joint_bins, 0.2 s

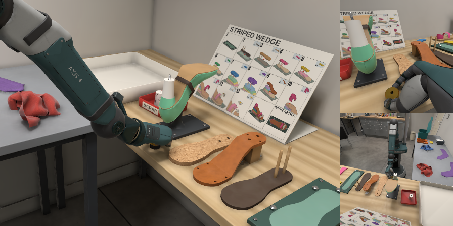R joints 13 31 115 -21 59, 679 -102 822, 58 40 -71, 56 -83 0, 17, tips 15 22 125, 16 65 126, 6 44 73. Torso joints 474. Camera -38 -565 1326, 77 46 -44, 54 -84 8

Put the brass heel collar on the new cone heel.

128 128 128 128 128 5 128 129 128 128 127 127 128 128 127 128
